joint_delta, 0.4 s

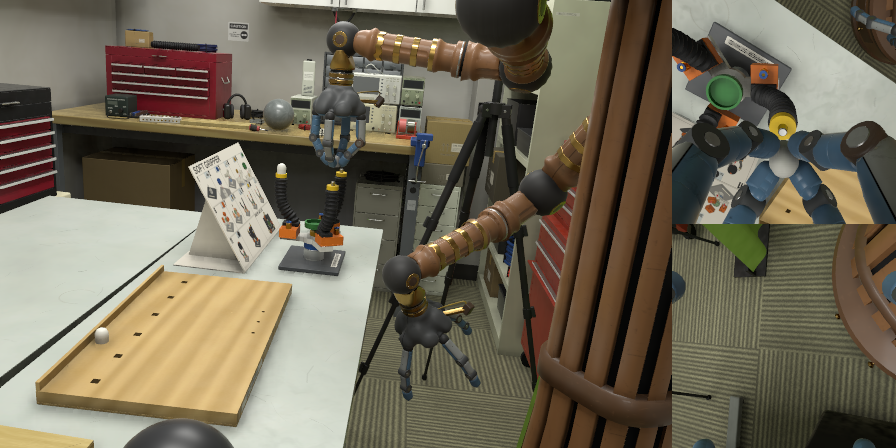R joints 4 36 -106 79 35 -103 -6, 361 16 620, 5 -52 -85, -13 84 -52, 195, tips 0 -110 179, 109 0 179, 0 109 179, -109 0 179. L joints -59 78 88 105 -79 -95 -7, 664 155 1047, 0 0 -100, -78 -63 0, 17, tips 0 18 178, 18 0 178, 0 -19 178, -19 0 178. Torso joints 413. Base. Camera -601 907 1311, 82 -50 -28, -50 -86 7

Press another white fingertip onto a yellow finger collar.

Ri500500500m500500500r500500500 L500493506497508505502486t500481488i474500484m500526484r525502485 B500500500
